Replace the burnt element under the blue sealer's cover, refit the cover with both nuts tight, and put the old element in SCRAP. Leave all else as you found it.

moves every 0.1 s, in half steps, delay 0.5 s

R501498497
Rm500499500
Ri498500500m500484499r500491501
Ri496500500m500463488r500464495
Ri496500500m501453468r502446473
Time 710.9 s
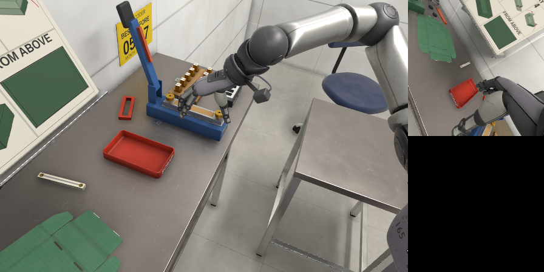C544 R511609378500600500400500509080t513490603i518589604m503590605r489590602e600564414

Ri497500500m502465463r502457456
Rr502481461
Rr501497479
Rm500499494
Rm500500496r500500497
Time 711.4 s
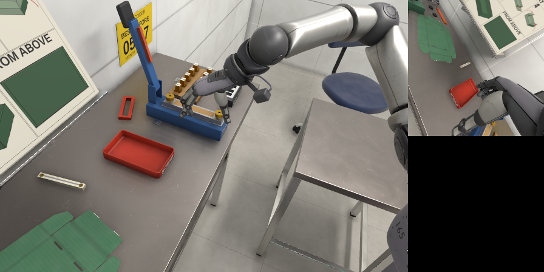C544 R511609378500600500400500509073t513490603i515589604m503562599r489565601e600564414

Rm500500497 B504500497
B515500488
B529500476
B544500464
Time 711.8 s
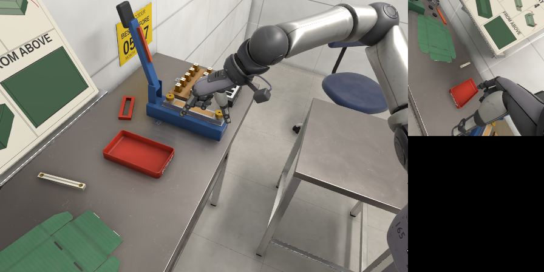C544 R511609378500600500400500509060t513489603i513589604m505536566r492534558e600564414

B554499455
B562498449
B564498447
B563498449
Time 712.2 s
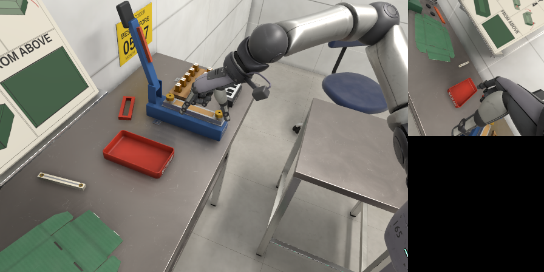C544 R510608381499600500401499511061t513489603i513589604m505536563r492534555e599564414

B557499453
B548499460
B536499470
B521499482
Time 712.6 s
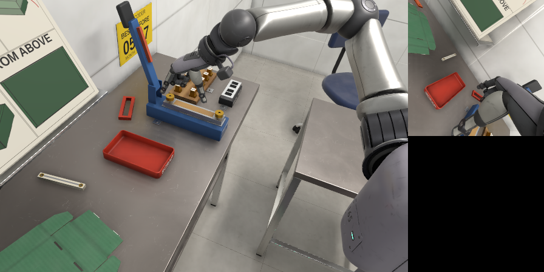C544 R497609399500600500403500524061t513489603i513589604m505536563r492534555e591564420

R505496497
hold
hold
hold
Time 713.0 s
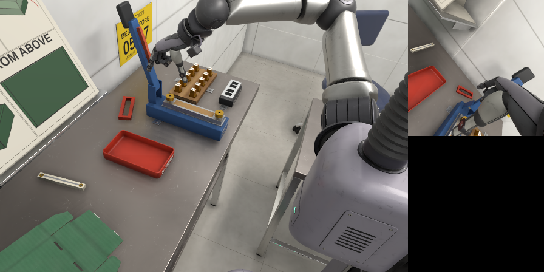C544 R486609419500600500407500536061t513489603i513589604m505536563r492534555e583564428

hold
hold
hold
hold
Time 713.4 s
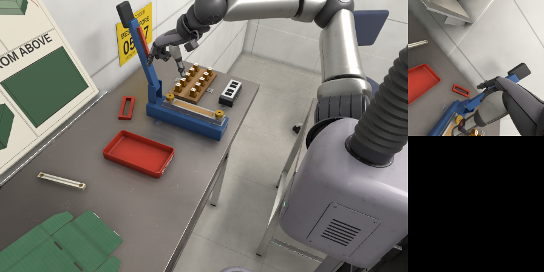C544 R486609422500600500408500538061t513489603i513589604m505536563r492534555e581564430

R519510497500490500500t500506501i500494501
R538524499500478500500t500512501i500489501
R558538501500466500500t500513501i500486501
R571544499500458500500t500512500i500487500e573606527
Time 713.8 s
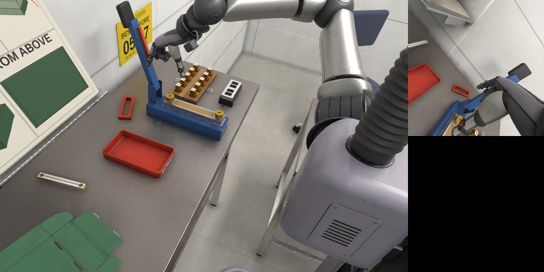C544 R485609423500600500408500538061t513489603i513589604m505536563r492534555e581564430

R576548496500454500500t500512500i500488500e573626522
R579550497500452500500t500507500i500494500
R581552498500452500500t501527495i502475495m500500498r500500498
R582552500500452500500t500503500i500498500m500500499r501500500
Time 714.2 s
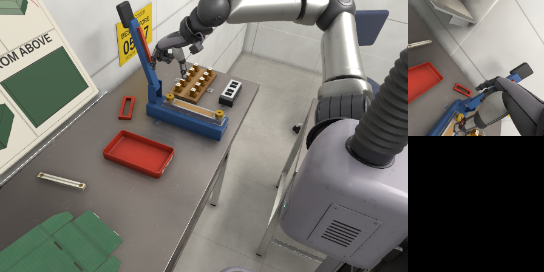C544 R488611423500600500405500533048t513498605i513580605m505536563r492534555e583566431

R581552498500452500500t501517496i501484496m500500499r500500499
R580552499502452499500t500491502i499510502m500500501r500500501
R580552499502452499500
R578552500502452499500
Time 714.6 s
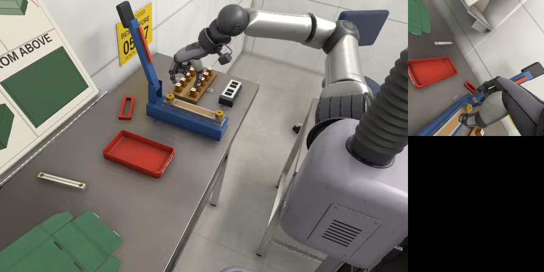C544 R502620423500600500400500506022t513515604i513562605m505536562r492534555e598589435

R569554500500458500500
R555556498499466498500
R535556499499478498500
R517552498
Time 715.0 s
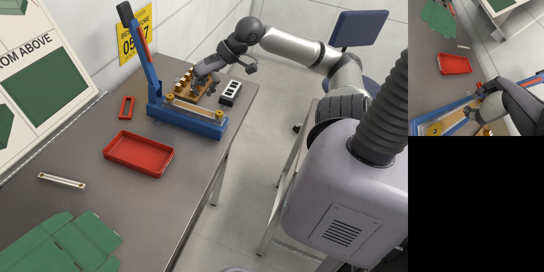C544 R514628423499600500402499480018t513518604i513561605m505536562r492534555e607607431

R506538499
hold
hold
hold
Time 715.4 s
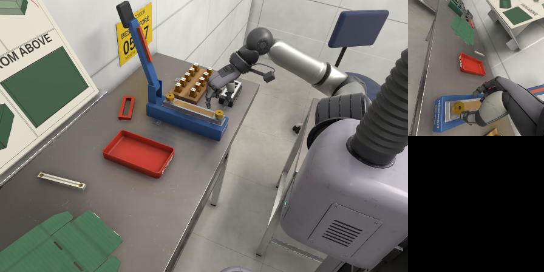C544 R524636423500600500408499461025t513513605i513565606m505536562r492534555e613618425

hold
hold
hold
hold
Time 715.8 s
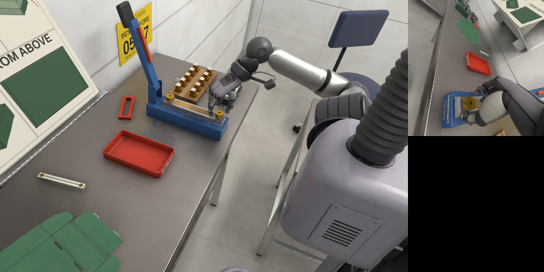C544 R525641423500600500409500459025t513513605i513565606m505536562r492534555e614620423

R498498496
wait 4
R496504502t500508500i500495500
R497508504
R497508504t500508500i500494500
R499506503t500507500i500494500
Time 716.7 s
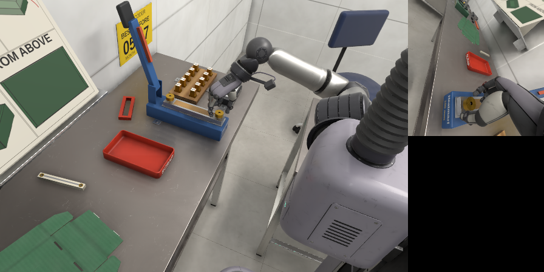C544 R525641423500600500409500459025t513513605i513565606m505536562r492534555e614620423

Rt500501500i500494500
R497500499500498500500t500500499i500494500
R496500497500484500500t500508498i500493499
R497500499500468500500t502522493i503482494m500500498r500500498
R499500498500454500500t503533486i505473487m500500497
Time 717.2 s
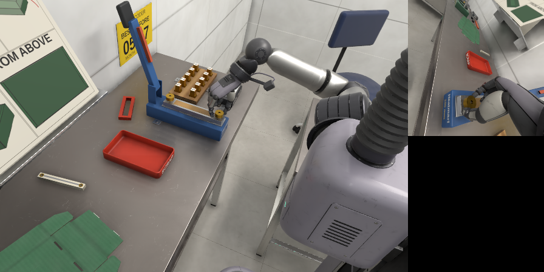C544 R525642424500600500409500460015t513521605i513560606m505536562r492534555e614620423

R499498498501448502500t504535484i506469484r500500497
R497498495500446500500m500500497
R499498494500446500500r500500498
R500498491500446500500t501533485m500500497r500500498
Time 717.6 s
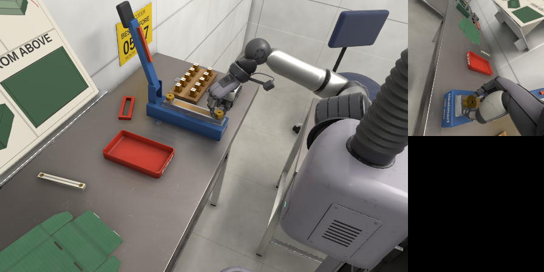C544 R525642424500600500410500456011t513522605i513555606m505536562r492534555e614619424

R502498490500444500500r500500498
R502498490500444500500
R501498493500444500500t498533484m500500498r500500498
R500498496500444500500
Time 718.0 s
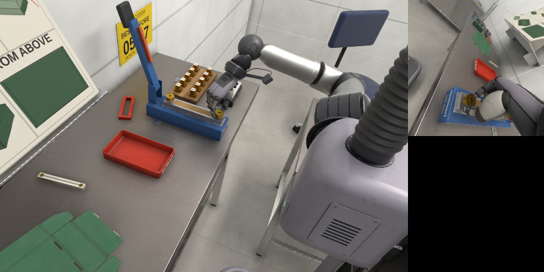C544 R524643425500600500425500434008t516525604i513554605m505537559r492534552e611615427

R500498496500446500500
R500498496500460500500t495533484m500500498r500501498
hold
hold
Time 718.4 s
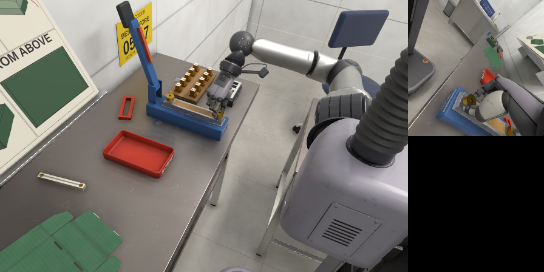C544 R524643424500600500446500416008t517525605i513554605m505537556r492534550e607607431

Rt492532485i506469484m500501499r500501499
hold
hold
Rt494517494i503483494
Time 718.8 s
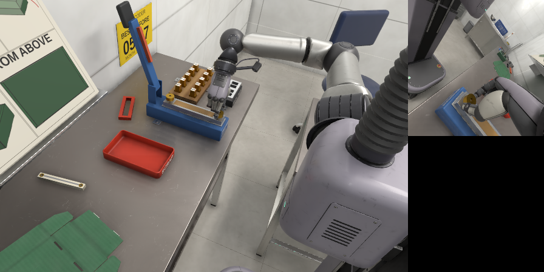C544 R524643424500600500469500405008t520525604i513554605m505537554r492534548e601597434

Rt501500500i500499500m500499500
Rt500499500i500501500
Rt500498500i500503500
Rt499497500i500503500
Rt497492500i500507500m500500503r500499502
Rt494493500m500500505r500498505
Rt494496500i500503500m500501506r500498505
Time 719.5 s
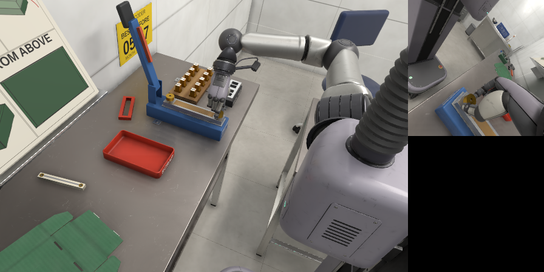C544 R524643424500600500472500404009t521524604i512555605m505537553r492536547e600595434

Rt495499500m500500505r500499505
Rm500500505r500500504
hold
Rr500500502
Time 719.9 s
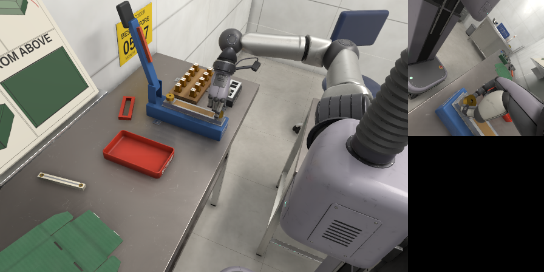C544 R524643424500600500472500404015t520520605i512559605m505537553r492535547e600595435

hold
Rr500500501
R499498498500518500500
R499498498500550500500e540562482
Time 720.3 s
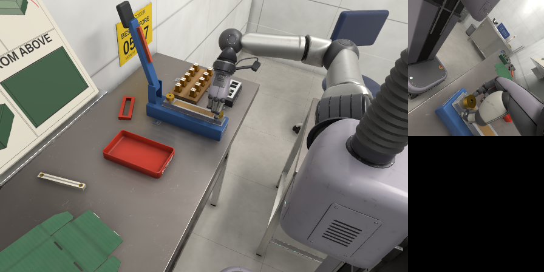C544 R524643424500600500472500404021t514516605i512563605m505537560r492533553e600595435

R501498497500580500500
R501500497500600500500
R502498499500608500500
R499498498500612500500e560580449
R500498500500594500500
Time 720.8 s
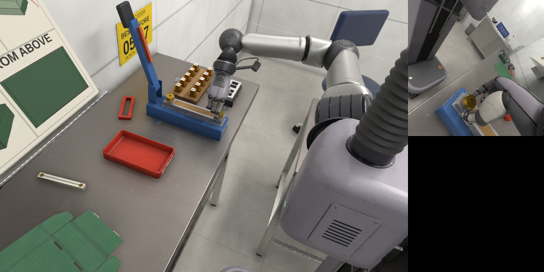C544 R524642424500600500469500405021t513516605i512563605m505537562r492533556e600596434

R501498502500562500500
R502498504
R501500502500512500500
hold
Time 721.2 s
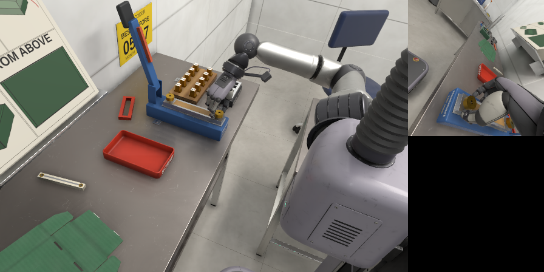C544 R524643423500600500422500438021t513516605i512563605m505537562r492534556e612613427

hold
hold
Rt499505500i500495500
Rt499506500i500494500
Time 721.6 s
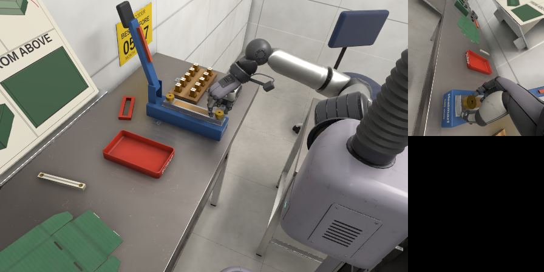C544 R525642424500600500408500461021t513516605i512563605m505537562r492534556e615617424

Ri500494500
Rt500505500i500494500
Rt500503500i500494500
Rt500501499i500498499
Rt501512497i502488496m500500499r500500499
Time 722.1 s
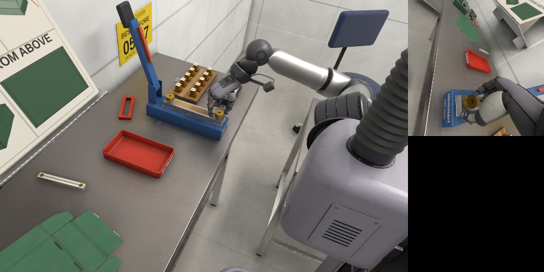C544 R525643424500600500408500462020t513517605i512562606m505537562r492534556e616617424

Rt502523492i504479491m500500497r500500497
Rt503530488i505472487
R499498498t504529488i505472487m500500497
R500496496500496500500t505530486i505470484m500500497r500500498
R500496496500484500500r500500498
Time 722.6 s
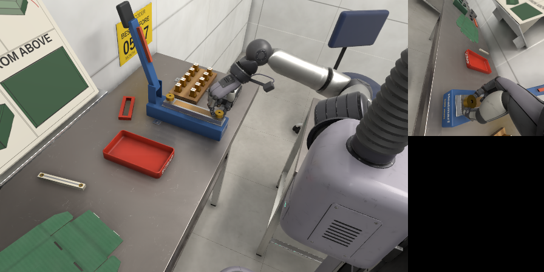C544 R525643424500600500408500462012t512521605i512555606m505537562r492534556e616617424

R500496496500468500500i505470485m500500497r500500498
R499498494500454500500t507529487r500500498
R499498494500448500500
R499498494500446500500m500500498r500500498
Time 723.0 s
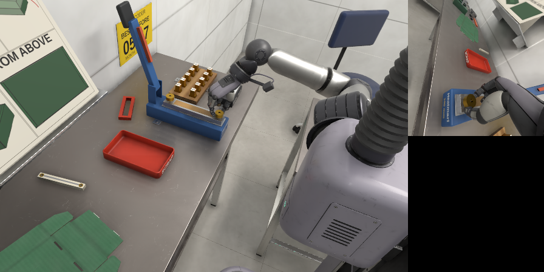C544 R524643424500600500408500462007t511525604i514553605m505537559r492534553e616617424

R501498493499444498500e468470525
R500498491499444498500
R502498490499444498500i506471485m500501498r500501499
R504498489500444500500
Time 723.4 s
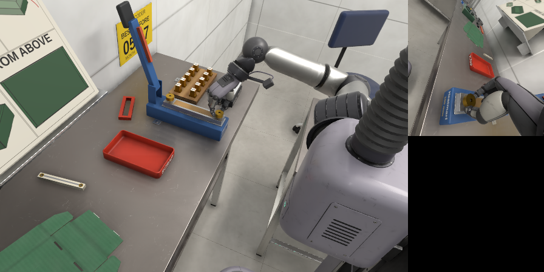C544 R524643425500600500416500445007t512525604i513553605m506537555r492534550e613614426

R504498489500444500500
R505498488499442498500t497529486r500501499
R505498488499444498500
R506498490499458498500
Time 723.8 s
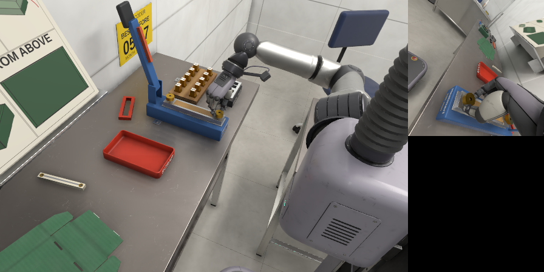C544 R524643425500600500433500426007t517525604i513552605m506537554r492534549e609610429

hold
hold
hold
hold
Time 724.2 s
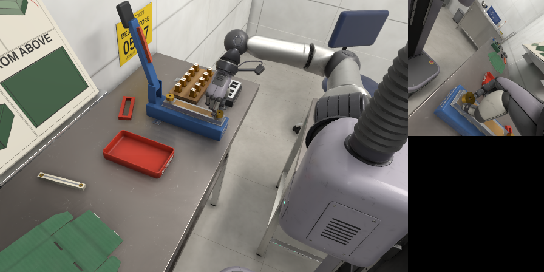C544 R523643425500600501457500410007t519525604i513552605m506538552r492535547e604602433

hold
R497498495500490500500t503515495i503484494
R491500491500484500500t501500500i500499500
R481500476500484500500t500499500i500502500
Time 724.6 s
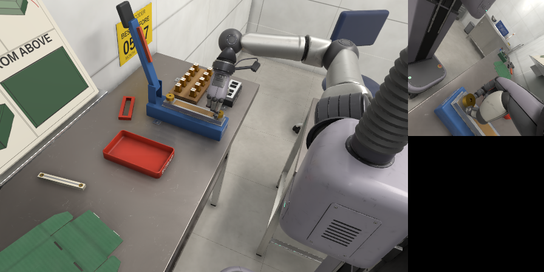C544 R523643424500600500469500405006t510526603i513552605m506538552r492535547e600595434

R474500461t500499500i500503500
R478498446t500499499i500505500
R493498439t501496499i500508500m500499502r500499502
R515498448t503495500m500499505r500499504
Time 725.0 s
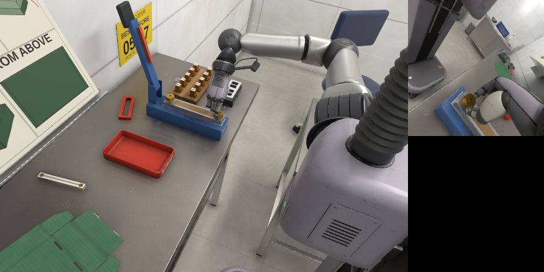C544 R523643424500600500472500404007t510525603i513552605m506538552r492535547e600595435

R534498465t504495501r500499505
R541500493t505496501m500500505r500499505
R540500518t507496501i500501500m500500505r500500504
R526500540t507494501m500500505r500500503
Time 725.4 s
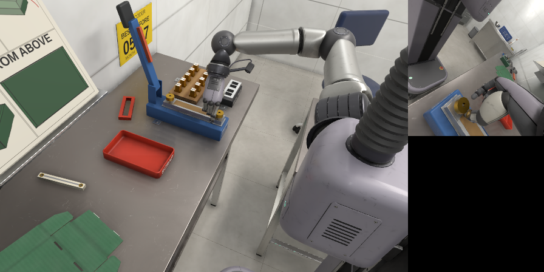C544 R520643417500600500477500403015t509520603i513557605m506538553r492535547e595588436

R509502551t506491502
R484502545t502489502
R464502531t497490501
R456498501t496494500
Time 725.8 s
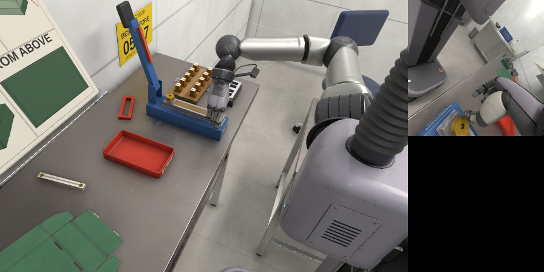C544 R524642413500600500478500403016t510521603i513562605m506537558r492534553e599594435

R462498476t495498500
R475498459t496503500
R493498450t497506500
R517498456t500510499
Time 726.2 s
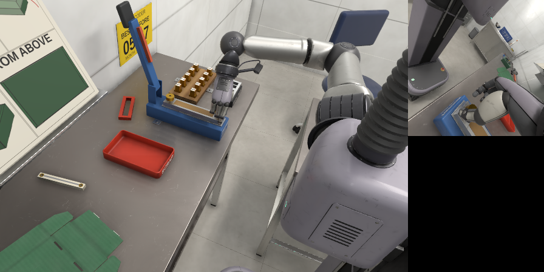C544 R526643420500600500477500403023t518513605i513562605m506537562r492534555e601597434

R535498467t503511499
R543498492t506510500
R542500517t508506500
R528500540t507501501
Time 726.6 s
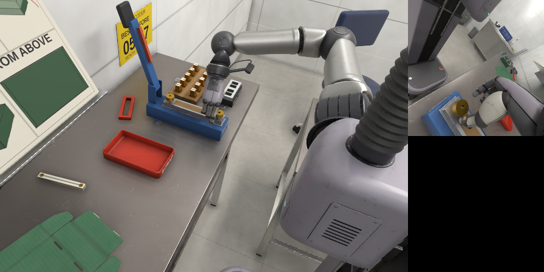C544 R520643417500600500477500403030t510507605i513562605m506537562r492534555e595587436

R510502548t506496501
R486502545t503491502
R465502533t499488502
R456500506t495487501
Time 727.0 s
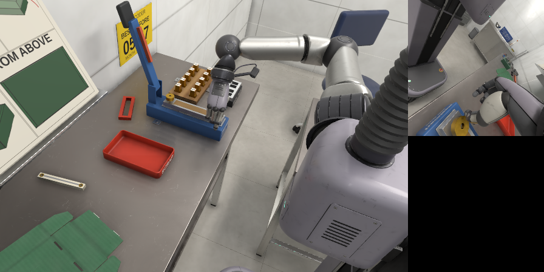C544 R524642413500600500478500403015t509522603i513562605m506537562r492534555e599593435

R455500482t491490501
R469498459t490496500
R488498448t490504500
R515498453t493509499
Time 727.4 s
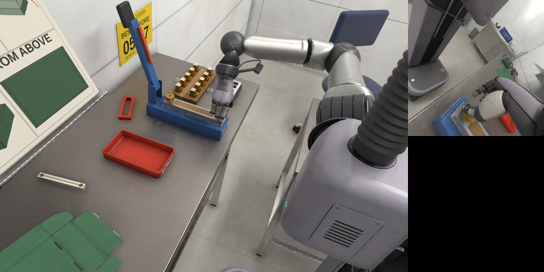C544 R526642420500600500477500403013t521524604i513562605m506537562r492534555e601598434

R535498467t498512499
R544498494t503511500
R542498517t507508500
R527500538t509503501
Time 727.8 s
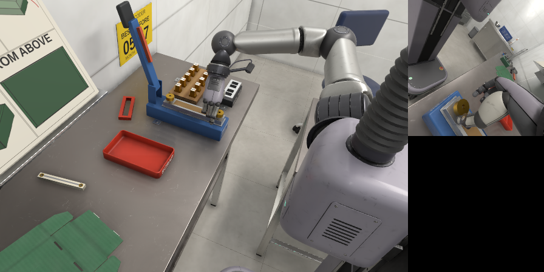C544 R520642417500600500477500403032t511504605i513562605m506537562r492534555e595587435

R510502548t510496502
R487502546t508490503
R466504535t504484503e463438511
R456504510t497480503
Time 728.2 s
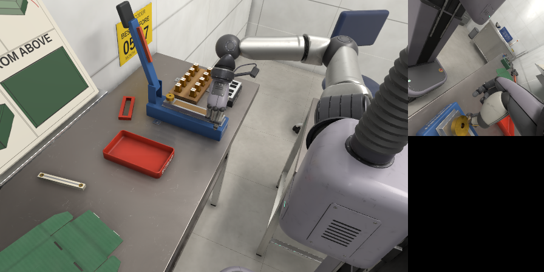C544 R525642414500600500478500403014t505523603i513562605m506537562r492534555e601596434

R455504486t492480503
R466500463t487487501
R484498450t487498500
R511498454t489507500
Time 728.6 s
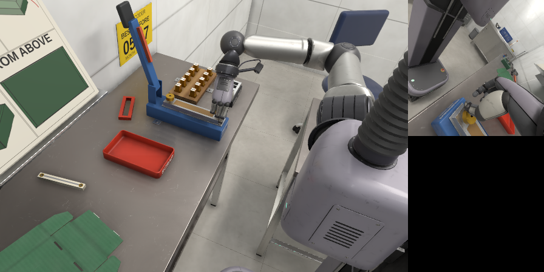C544 R526642419500600500477500403007t521530602i513562605m506537562r492534555e601597434

R534498465t494513500
R543498492t501515500
R543498515t508515501
R531498536t514510501
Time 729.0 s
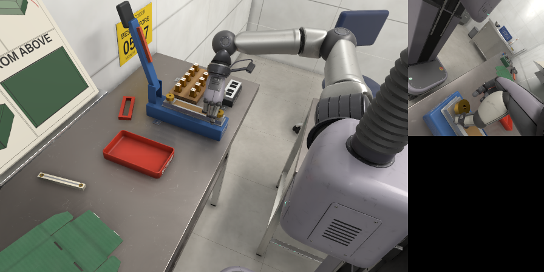C544 R520642418500600500477500403036t517501605i513562605m506537562r492534555e596588435

R517500548t517502502
R492504546t516492503
R470506535t512484504
R459506511t505477505
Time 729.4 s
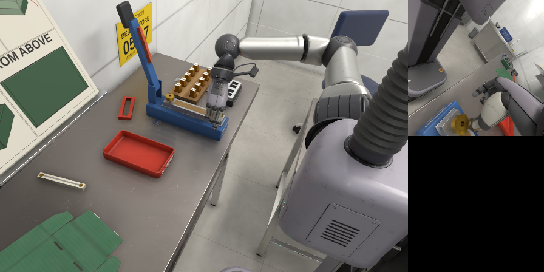C544 R524642414499600500478500402018t498519602i513562605m506537562r492534555e600596434

R460506491t498471506
R469506473t492467506
R484508463t488467505
R508508467t483468503
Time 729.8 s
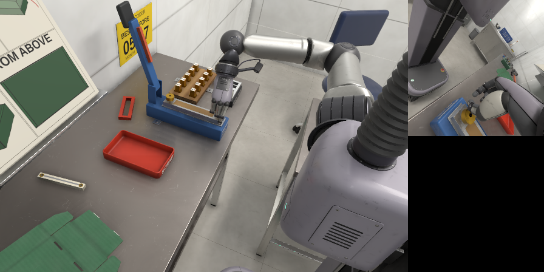C544 R525641419500600500478500403000t521537599i513562605m506537562r492534555e600595435

R531508481t485471500
R544508512t485477498
R543508542498502501500t489480498e541572489
R523506565500516500500t495481498e531548490
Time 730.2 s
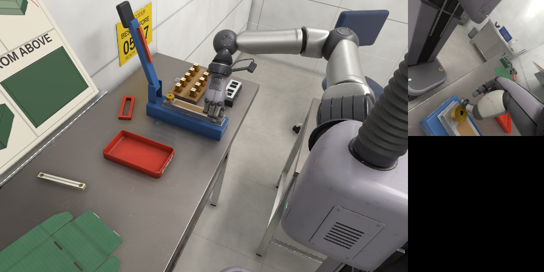C544 R521641415500600500477500403014t526523603i513562605m506537562r492534555e595587435

R499504576500528500500e514522493
R488504566500528500500t497470499
Rt491473498
Rt501503500
